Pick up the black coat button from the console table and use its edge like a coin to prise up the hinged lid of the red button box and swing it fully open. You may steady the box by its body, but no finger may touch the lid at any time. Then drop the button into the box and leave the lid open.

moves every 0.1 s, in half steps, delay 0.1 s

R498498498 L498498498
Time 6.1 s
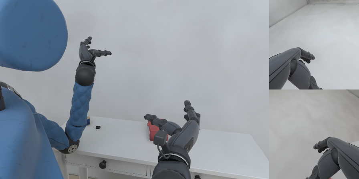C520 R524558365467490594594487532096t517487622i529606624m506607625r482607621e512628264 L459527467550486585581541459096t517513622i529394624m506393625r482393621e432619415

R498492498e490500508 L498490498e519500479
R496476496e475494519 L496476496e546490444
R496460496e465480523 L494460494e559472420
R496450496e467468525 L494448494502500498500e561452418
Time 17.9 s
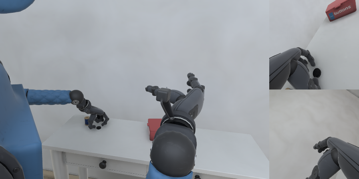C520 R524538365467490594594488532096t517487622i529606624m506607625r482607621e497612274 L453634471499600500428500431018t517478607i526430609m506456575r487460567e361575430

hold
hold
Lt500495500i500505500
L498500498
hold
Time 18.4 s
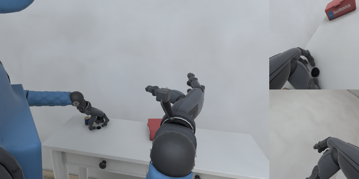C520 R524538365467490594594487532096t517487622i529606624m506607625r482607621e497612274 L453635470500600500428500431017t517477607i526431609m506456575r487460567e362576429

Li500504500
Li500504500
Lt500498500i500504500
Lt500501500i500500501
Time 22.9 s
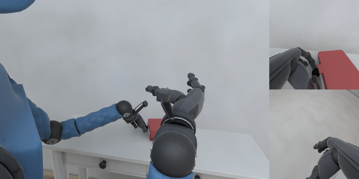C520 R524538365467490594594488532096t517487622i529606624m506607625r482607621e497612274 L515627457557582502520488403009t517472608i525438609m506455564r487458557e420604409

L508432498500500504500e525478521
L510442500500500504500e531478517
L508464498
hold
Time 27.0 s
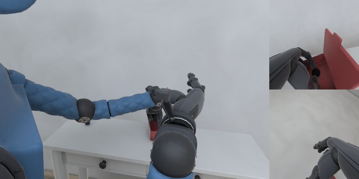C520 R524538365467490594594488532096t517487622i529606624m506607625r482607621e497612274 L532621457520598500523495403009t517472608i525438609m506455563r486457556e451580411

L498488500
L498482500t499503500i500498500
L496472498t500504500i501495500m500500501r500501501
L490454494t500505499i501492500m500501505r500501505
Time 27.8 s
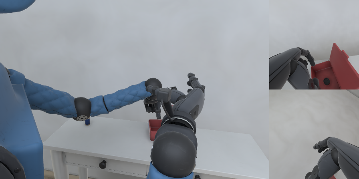C520 R524538365467490594594487532096t517487622i529606624m506607625r482607621e497612274 L528605455525597504523498403019t517479607i526429609m506457571r487460563e448580415

L439436468517496481500
L441456468515498483500m500500501
L449476472512498490500m500500501r500500501
L471490483506498496500
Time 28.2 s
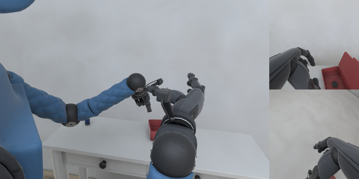C520 R524538365467490594594487532096t517487622i529606624m506607625r482607621e497612274 L516593449537591517526507404020t517479607i526429609m506456574r487460566e436589417

hold
hold
hold
hold
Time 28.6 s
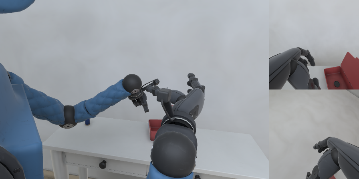C520 R524538365467490594594488532096t517487622i529606624m506607625r482607621e497612274 L514593448538591518526508404020t517479607i526429609m506456575r487460567e433590417

hold
hold
hold
hold
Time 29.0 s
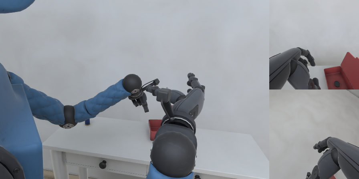C520 R524538365467490594594488532096t517487622i529606624m506607625r482607621e497612274 L513593448538591518527508404020t517479607i526429609m506456575r487460567e433590417

hold
hold
hold
hold
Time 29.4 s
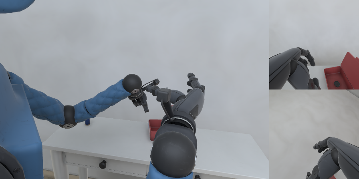C520 R524538365467490594594488532096t517487622i529606624m506607625r482607621e497612274 L513593448538591518527508404020t517479607i526429609m506456575r487460567e433590417

done
